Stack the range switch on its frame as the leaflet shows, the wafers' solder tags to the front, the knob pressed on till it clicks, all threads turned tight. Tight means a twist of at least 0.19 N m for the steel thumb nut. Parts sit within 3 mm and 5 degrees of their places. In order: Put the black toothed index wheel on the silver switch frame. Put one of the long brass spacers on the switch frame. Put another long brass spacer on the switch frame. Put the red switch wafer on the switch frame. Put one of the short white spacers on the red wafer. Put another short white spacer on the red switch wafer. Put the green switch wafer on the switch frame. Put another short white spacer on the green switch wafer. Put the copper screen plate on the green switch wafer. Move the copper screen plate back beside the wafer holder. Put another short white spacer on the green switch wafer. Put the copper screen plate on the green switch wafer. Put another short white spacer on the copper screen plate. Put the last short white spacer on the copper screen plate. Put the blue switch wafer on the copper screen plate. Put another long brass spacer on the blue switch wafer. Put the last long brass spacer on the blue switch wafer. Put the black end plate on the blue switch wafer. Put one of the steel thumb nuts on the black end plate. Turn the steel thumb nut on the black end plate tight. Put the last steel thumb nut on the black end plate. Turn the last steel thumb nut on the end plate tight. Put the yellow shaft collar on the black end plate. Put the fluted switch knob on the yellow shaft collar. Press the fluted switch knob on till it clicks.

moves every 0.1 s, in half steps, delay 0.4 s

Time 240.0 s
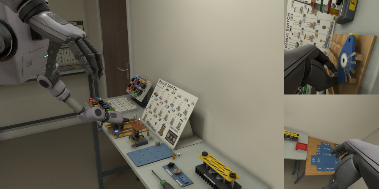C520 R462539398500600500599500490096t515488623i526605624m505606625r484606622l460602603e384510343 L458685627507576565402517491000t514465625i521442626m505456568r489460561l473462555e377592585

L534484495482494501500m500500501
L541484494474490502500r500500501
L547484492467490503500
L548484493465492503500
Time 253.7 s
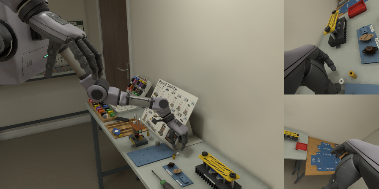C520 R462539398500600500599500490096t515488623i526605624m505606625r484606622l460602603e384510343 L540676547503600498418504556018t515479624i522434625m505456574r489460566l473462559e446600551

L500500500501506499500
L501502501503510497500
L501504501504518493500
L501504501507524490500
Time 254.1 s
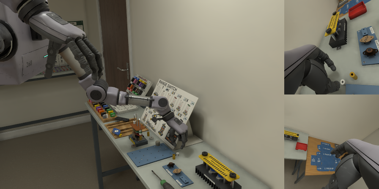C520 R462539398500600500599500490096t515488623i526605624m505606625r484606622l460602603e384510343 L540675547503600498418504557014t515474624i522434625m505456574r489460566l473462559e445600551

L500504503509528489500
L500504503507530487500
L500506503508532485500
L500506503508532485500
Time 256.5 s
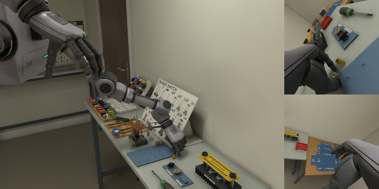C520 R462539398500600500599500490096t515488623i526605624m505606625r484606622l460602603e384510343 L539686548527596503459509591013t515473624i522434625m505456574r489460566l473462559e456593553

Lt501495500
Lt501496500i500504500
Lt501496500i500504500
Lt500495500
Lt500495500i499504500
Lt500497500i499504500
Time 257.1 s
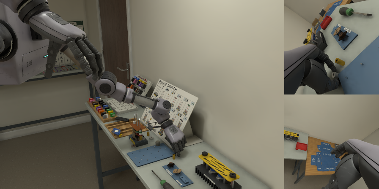C520 R462539399500600500599500490096t515488623i526605624m505606625r484606622l460602603e384510343 L539686548527596503459509591008t515470624i522438625m505456574r489460566l473462559e455593553

Lt501497499i500504499r500500499
Lt502495498i500505498m500500497r500500497l500500498
Lt502494498
Lt502491498i500507498m500500497r500500497l500500497
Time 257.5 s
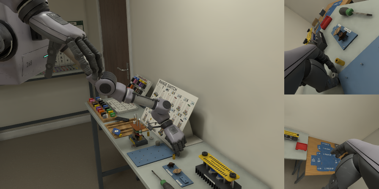C520 R462539398500600500599500490096t515488623i526605624m505606625r484606622l460602603e384510343 L539686548527596503459509591003t514466625i521441626m505456574r489460566l473462559e455593553

Lt501494499i499505499m500500497r500500497
Lm500500497l500500498
L500498500i499506498r500499498l500499498
L501488499
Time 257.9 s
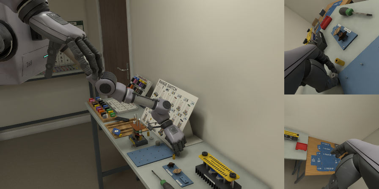C520 R462539398500600500599500490096t515488623i526605624m505606625r484606622l460602603e384510343 L538686548527596503459509591002t514466624i521442625m505456572r489460564l473462558e455593553

L499476501500502500500
L490466510500506500500
L477462519500512500500
L458448531499522499500
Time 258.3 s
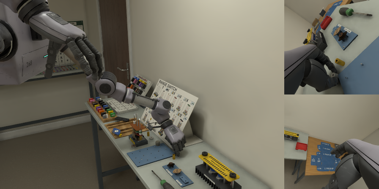C520 R462539398500600500599500490096t515488623i526605624m505606625r484606622l460602603e384510343 L538686548527596503459509591001t514465625i521442626m505456568r489460561l473462555e455593553

L442438541499530499500
L432430550500536497500
L431430552499538499500
L426432553500536500500t502493498
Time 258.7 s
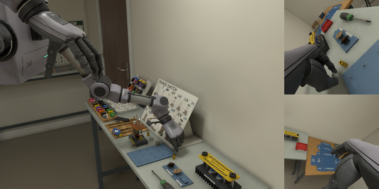C520 R462539398500600500599500490096t515488623i526605624m505606625r484606622l460602603e384510343 L536679550527596502463509592001t514466625i521443626m505456568r488459560l473461554e447598557

L425436554500534500500t502492498i499507498m500500499
L421440556499534501500r500500499
L421446556497532503500t502493498l500500499
L419452554500530503500m500500499
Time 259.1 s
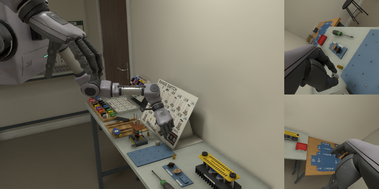C520 R462539398500600500599500490096t515488623i526605624m505606625r484606622l460602603e384510343 L523665559528596495486509599001t514466625i521443626m505456568r488459560l473461554e433599572

L421460550500528503500
L437470538498522504500
L454480527497516503500
L478490512499508501500
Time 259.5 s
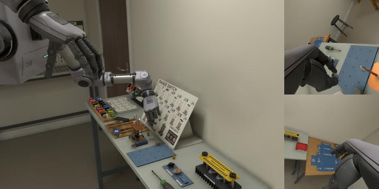C520 R462539398500600500599500490096t515488623i526605624m505606625r484606622l460602603e384510343 L507652570526596489510509599001t514465625i521442626m505456567r488459560l473461554e422592591

Lt501495499i499506498
Lm500500501l500500501
Lr500500501
hold
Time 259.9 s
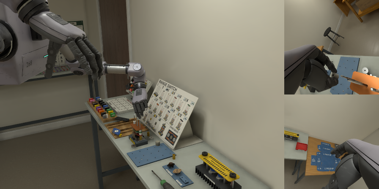C520 R462539399500600500599500490096t515488623i526605624m505606625r484606622l460602603e384510343 L493646578522596485526509596001t515465625i521442626m505456567r488459559l473461553e414581604

L499502501499500501500
L498504504496500501500
L498504504494500503500
L497506503494500503500
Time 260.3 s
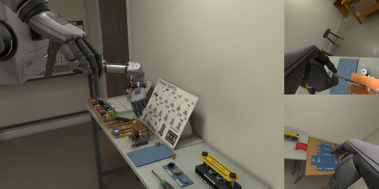C520 R462539398500600500599500490096t515488623i526605624m505606625r484606622l460602603e384510343 L492645579522596485527509596001t514466625i521442626m505456567r488459559l473461554e414580605

L499512501
L500516500
L500516500503500503500
L501514501504500507500
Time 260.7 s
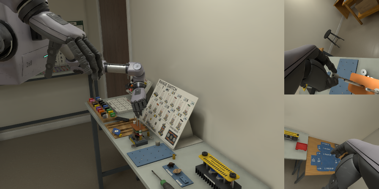C520 R462539398500600500599500490096t515488623i526605624m505606625r484606622l460602603e384510343 L492646579521596482527512596001t514466625i521442626m505456567r488459560l473461554e415580604

L504508499510498513500
L506504497512498519500
L504502496513500523500
L504502496513500523500
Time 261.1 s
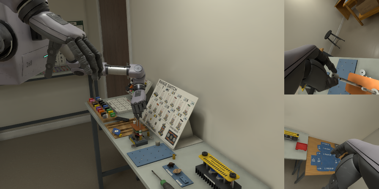C520 R462539398500600500599500490096t515488623i526605624m505606625r484606622l460602603e384510343 L491649580519596482527513596001t514466625i521442626m505456567r488459560l473461554e416582602

L503506497511500517500
L501514499507500510500
L501534499504500504500
L500552500
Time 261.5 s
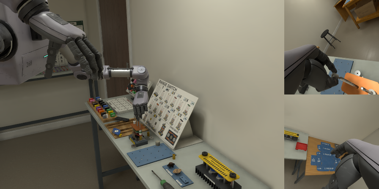C520 R462539398500600500599500490096t515488623i526605624m505606625r484606622l460602603e384510343 L492650579507599489525509597001t514466625i521442626m505456567r488459560l473461554e420587596

L500550500
L500534500
L500518500
hold
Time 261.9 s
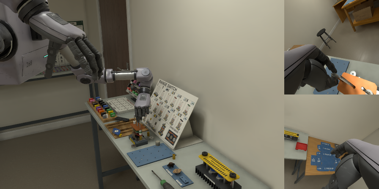C520 R462539399500600500599500490096t515488623i526605624m505606625r484606622l460602603e384510343 L492654579498600495524505597001t514466625i521442626m505456567r488459560l473461554e425591590

hold
hold
hold
Lt501497499i500503499
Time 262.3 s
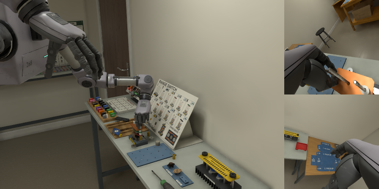C520 R462539398500600500599500490096t515488623i526605624m505606625r484606622l460602603e384510343 L492662579498600495524505597001t514466625i521443626m505456567r488459560l473461554e427593586

Lt500501500i500501500
Li500499500
hold
Lt500501500i500499500
Li500498500
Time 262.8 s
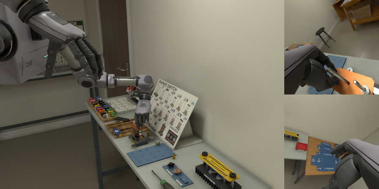C520 R462539398500600500599500490096t515488623i526605624m505606625r484606622l460602603e384510343 L492662579498600495524505597001t514466625i521442626m505456567r488459560l473461554e427593586

Lt500505500i500494500
Lt501505500m500500503r500501503l500501502
Lm500500505r500501504l500501504
Lt501501499m500500505r500501504
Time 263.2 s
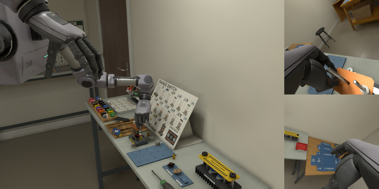C520 R462539398500600500599500490096t515488623i526605624m505606625r484606622l460602603e384510343 L492662579498600495524505597004t514468625i521441626m505456567r488459560l473461554e427593586

Li500500499m500500504r500500503l500500503
hold
L509494497
L523484495r500500501
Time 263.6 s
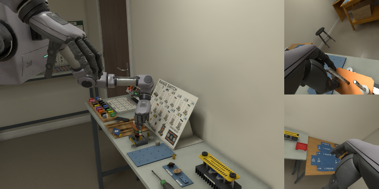C520 R462539398500600500599500490096t515488623i526605624m505606625r484606622l460602603e384510343 L492662579498600495524505597011t515472625i522435626m505457571r489460563l473462557e427593586

L535468497500498500500
L538452503500498503500
L523438519500496503500t500505500i501495500
L502426540500492506500t500508500i501492500
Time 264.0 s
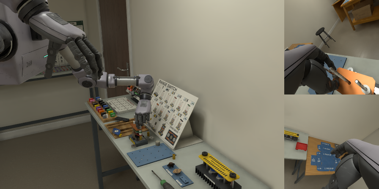C520 R462539398500600500599500490096t515488623i526605624m505606625r484606622l460602603e384510343 L493661579498600495524505597011t515472624i522436625m505457574r489460565l473462559e428593586

L471434557501488507500t500511500i501489500
L450450566501484507500t500511500i501489500
L434480567500482508500t500512500i501489500
L426512561501480507500t500512500i501489500
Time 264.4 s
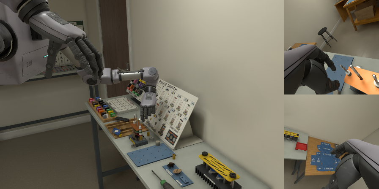C520 R462539398500600500599500490096t515488623i526605624m505606625r484606622l460602603e384510343 L499650581497600495521505598014t515474624i522433625m505457574r489460566l473462559e433591587

L422542554503478506500t500512500i501489500
L422562549503478506500t500510500i501490500
L427574544503478506500
L431580538504480504500
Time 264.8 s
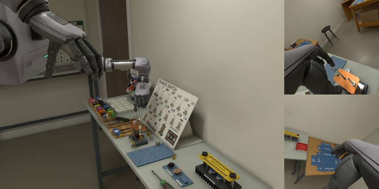C520 R462539399500600500599500490096t515488623i526605624m505606625r484606622l460602603e384510343 L488642595492600496509505599035t515487624i524420625m505457574r489460566l473462559e423579603

L435584533503482506500
L442584532503482506500
L457572527501484507500
L468556522501490507500
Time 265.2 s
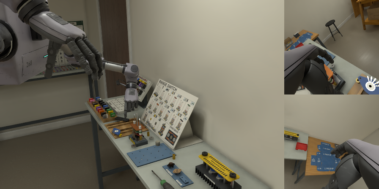C520 R462539398500600500599500490096t515488623i526605624m505606625r484606622l460602603e384510343 L472655605488599496493503600052t515499624i525408625m505457574r489460566l473462559e411572610

L483534514501494504500
L493514507
hold
L501500499500500500500
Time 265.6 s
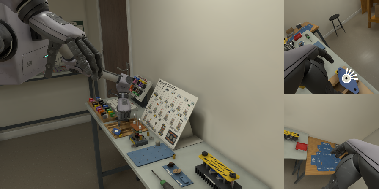C520 R462539398500600500599500490096t515488623i526605624m505606625r484606622l460602603e384510343 L461670611485599496481501598052t515499624i525408625m505457574r489460566l473462559e409579606

hold
L500500500
L497506500500502500500
L487516498500504500500
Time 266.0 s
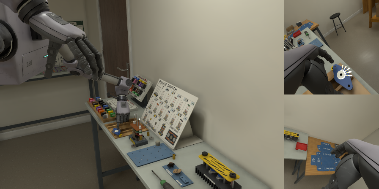C520 R462539398500600500599500490096t515488623i526605624m505606625r484606622l460602603e384510343 L459675613483598496479501598052t515499624i525408625m505457574r489460566l473462559e411582603

L482526495500504500500
L482530495500506500500
L486528497
L490524498
L493518498
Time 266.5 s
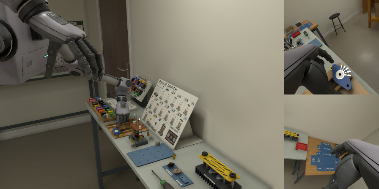C520 R462539398500600500599500490096t515488623i526605624m505606625r484606622l460602603e384510343 L458676613483598496480501598052t515499624i525408625m505457574r489460566l473462559e411583602

hold
hold
Lt500497500i500503500
Lt500494500i499506500
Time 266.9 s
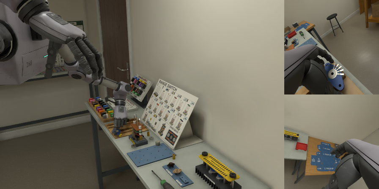C520 R462539398500600500599500490096t515488623i526605624m505606625r484606622l460602603e384510343 L454682612483598496482501598052t515499624i525408625m505457574r489460566l473462559e413586599

Lt500494500i499507500
Lt500498500i500503500
Lt500494501i499506501m500500499r500500499
Lt500489500i499510500m500500497r500500497l500500497
